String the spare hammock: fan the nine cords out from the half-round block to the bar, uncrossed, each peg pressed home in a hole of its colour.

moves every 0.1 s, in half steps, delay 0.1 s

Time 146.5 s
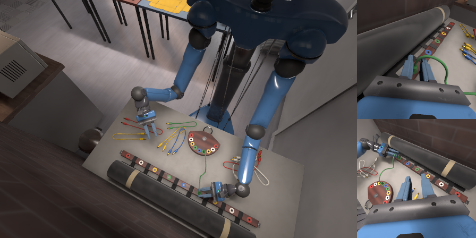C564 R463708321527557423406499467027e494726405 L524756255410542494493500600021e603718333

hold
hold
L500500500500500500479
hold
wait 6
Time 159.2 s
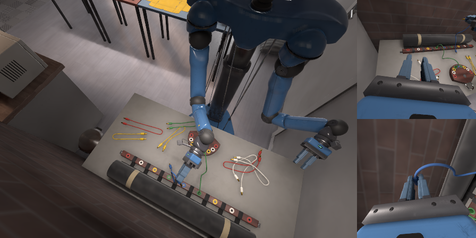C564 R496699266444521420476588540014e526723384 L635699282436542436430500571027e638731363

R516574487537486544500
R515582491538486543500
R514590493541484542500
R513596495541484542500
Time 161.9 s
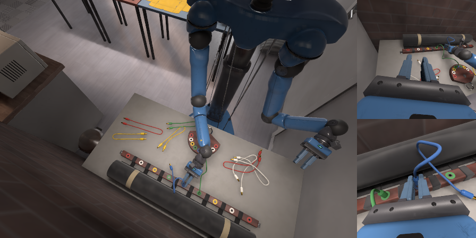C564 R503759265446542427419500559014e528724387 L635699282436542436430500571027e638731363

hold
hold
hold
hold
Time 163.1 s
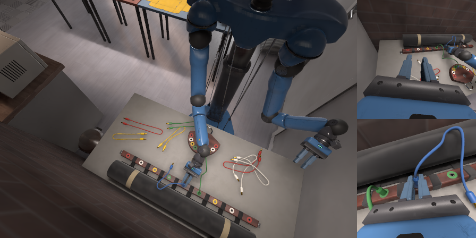C564 R503761265448541425418500558014e528724387 L635699283436542436430501571027e638731363

R502534501507478494500
R499534502507490494500
R499528502506514496500
R502512501503512499500
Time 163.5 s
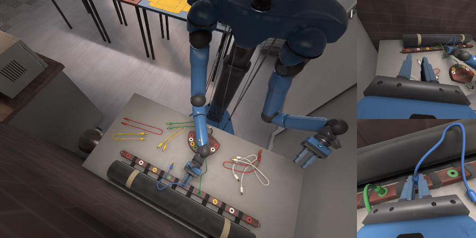C564 R503763265449542425417500556014e527724387 L635699283436542436430501571027e638731363

R502502501503498499500
R502500501
hold
R502500501500498500500
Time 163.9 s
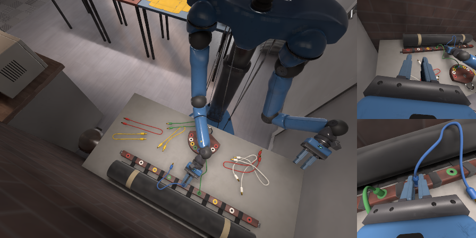C564 R503763265446543427420500560014e528724386 L635699282436542436430500571027e638731363

hold
hold
R502496501
R502494501
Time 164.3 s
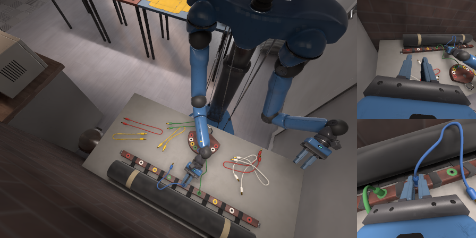C564 R503763265446542427419500559014e528724386 L635699282436542436430500571027e638731363

hold
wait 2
R502494501498500499513
hold
hold
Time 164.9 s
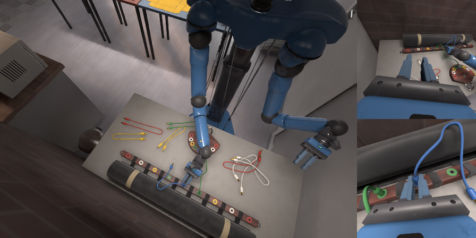C564 R503763265447543427419500559014e528724386 L635699282436542436430500571027e638731363

hold
hold
hold
R505498509
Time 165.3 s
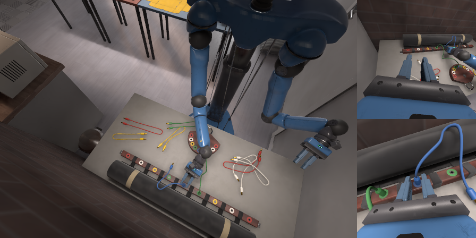C564 R504762265447542427419501559027e528724387 L635699282436542436430500571027e638731363

R516490524
R529478543
R543470562
R535458570505502498500
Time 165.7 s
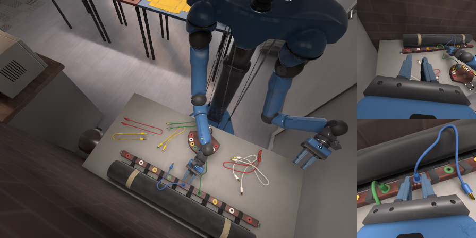C564 R507760270447543427419501559027e529727392 L635699282436542436430500571027e638731363

R510446572516506494500
R469450561524508489500
R425468544531506483500
R397496532531500479500
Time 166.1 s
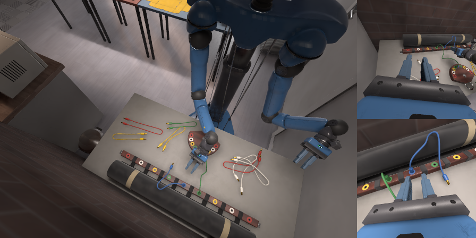C564 R509750285447552433421498561027e528731402 L635699283435542436430500571027e638731363

R391524525527494479500
R409544520521492481500
R438554512515492485500
R466548507508494491500
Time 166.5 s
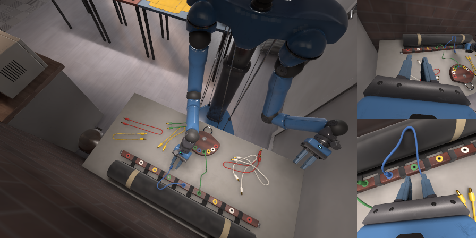C564 R487754291459573445419498558027e521730401 L635699282436542436430500571027e638731363

R485534504504496495500
R497520503
R499510502
R500504500
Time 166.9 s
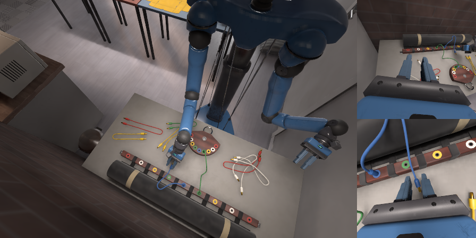C564 R483762292464577447417500555027e518730401 L635699282436542436430500571027e638731363

hold
hold
hold
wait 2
R501510498500486500500
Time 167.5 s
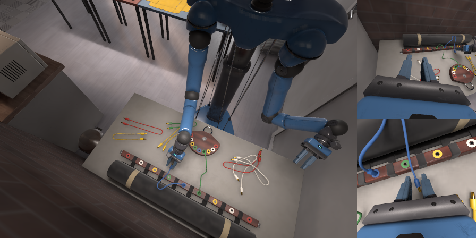C564 R483763292464577447417500555027e519730401 L635699282436542436430500571027e638731363

R503520497500474500500
R504522500498476499500
R502520501498484499500
R502524501500492500500
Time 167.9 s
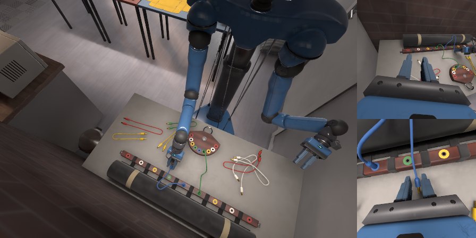C564 R483767291473576441409500542027e518731403 L635699282436542436430500571027e638731363

R503526499
R502520501
R500512500
hold
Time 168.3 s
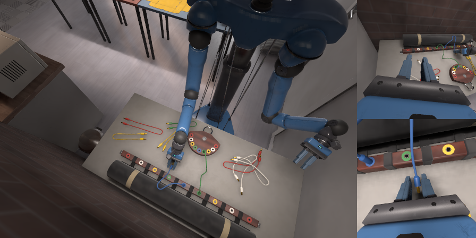C564 R484771291474576441408500540027e518731404 L635699282436542436430500571027e638731363

hold
hold
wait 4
R500498500500498500473
hold
